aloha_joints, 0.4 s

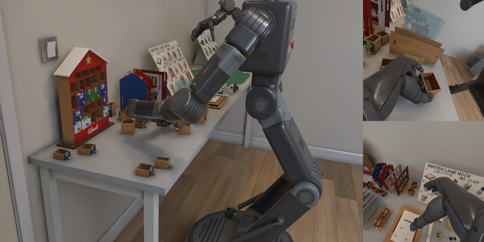R joints 3 61 34 99 90 -89 11, 382 -461 337, 0 50 -86, 100 0 0, 96, tips 15 -12 123, 21 106 124, 4 106 125, -13 107 122, -28 104 102. L joints 31 23 -48 66 104 -87 -34, 308 62 43, -81 -25 -53, -30 96 0, 41, tips 15 -9 125, 15 -86 126, 6 -43 74, -10 -40 66, -21 -39 59. Torso joints 375. Base. Camera -179 1388 587, 32 -88 -35, -94 -35 3
[0.548, 0.409, -0.843, 1.144, 1.821, -1.515, -0.601, 0.42, 0.015, -0.009, 0.125, 0.015, -0.086, 0.126, 0.006, -0.043, 0.074, -0.010, -0.040, 0.066, -0.021, -0.039, 0.059, 0.052, 1.061, 0.587, 1.735, 1.567, -1.557, 0.191, 1.00, 0.015, -0.012, 0.123, 0.021, 0.106, 0.124, 0.004, 0.106, 0.125, -0.013, 0.107, 0.122, -0.028, 0.104, 0.102, 0.375, 0.000, 0.000, 0.000]

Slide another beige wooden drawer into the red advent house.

[0.544, 0.405, -0.843, 1.132, 1.816, -1.510, -0.622, 0.21, 0.017, -0.033, 0.122, 0.017, -0.061, 0.123, 0.006, -0.043, 0.071, -0.010, -0.040, 0.063, -0.021, -0.039, 0.057, 0.052, 1.061, 0.587, 1.735, 1.567, -1.557, 0.191, 1.00, 0.015, -0.012, 0.123, 0.021, 0.106, 0.124, 0.004, 0.106, 0.125, -0.013, 0.107, 0.122, -0.028, 0.104, 0.102, 0.375, 0.000, 0.000, 0.000]
